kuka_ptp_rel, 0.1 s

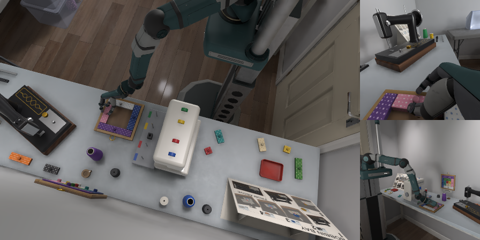R joints -40 92 73 -43 63, 547 454 33, 7 75 -65, 100 -9 -1, 14, tips 15 26 124, 15 66 126, 7 44 69. Torso joints 838. Base. Camera 104 769 1141, 5 -33 -94, -96 -28 5

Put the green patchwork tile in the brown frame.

PTP_REL {A1 -0.01, A2 -0.32, A3 0.36, A4 -0.04, A5 0.00}
GRIP(14.3)
SET_middle({middle_x -0.9, middle_y 0.0, middle_z 1.4})
